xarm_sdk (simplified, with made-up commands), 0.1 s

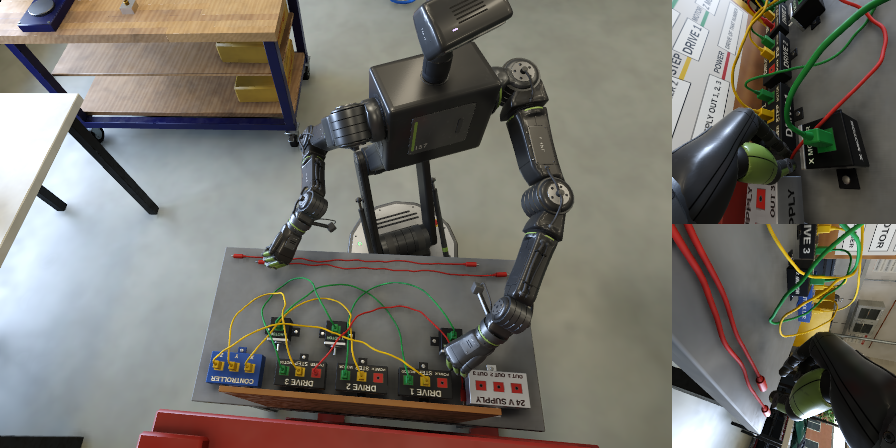R 185 -529 43, -26 -72 -64, 94 -33 -1, 11, tips 15 28 124, 15 65 126, 6 43 74, -10 40 66, -22 39 59. L 613 -115 46, 26 2 -97, -8 100 0, 0, tips 15 -39 125, 16 -53 126, 6 -44 69, -10 -40 61, -21 -40 55. Base. Camera 718 -380 1137, -47 6 -88, 26 96 -8
right.set_servo_cartesian([184.6, -529.3, 43.4, -179.2, 50.2, 71.4])
right.set_gripper_position(101)
right.move_thumb(14.6, 28.1, 124.3)
right.move_index(14.8, 65.4, 125.7)
right.move_middle(6.1, 43.4, 74.3)
right.move_ring(-10.1, 39.7, 65.7)
right.move_little(-21.7, 38.7, 59.4)
left.set_servo_cartesian([613.0, -114.9, 46.3, 179.8, 15.0, -175.6])
left.set_gripper_position(0)
left.move_thumb(15.0, -38.7, 125.3)
left.move_index(16.5, -53.3, 126.1)
left.move_middle(6.4, -43.8, 69.2)
left.move_ring(-9.8, -40.0, 61.4)
left.move_little(-20.8, -39.9, 55.3)
base.move(0.0, 0.0, 0.0)

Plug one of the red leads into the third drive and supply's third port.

right.set_servo_cartesian([184.8, -529.4, 43.3, -179.2, 50.2, 71.4])
right.move_index(14.4, 65.2, 125.6)
right.move_middle(5.8, 44.0, 74.6)
right.move_ring(-10.2, 39.9, 65.3)
right.move_little(-21.5, 38.6, 59.5)
left.set_servo_cartesian([612.9, -114.6, 47.2, 179.8, 15.0, -175.6])
left.move_thumb(16.8, -60.2, 116.7)
left.move_index(20.1, -32.4, 117.4)
left.move_middle(6.5, -43.8, 66.3)
left.move_ring(-9.9, -40.0, 59.2)
left.move_little(-20.8, -39.8, 53.4)
base.move(0.0, 0.1, 0.0)
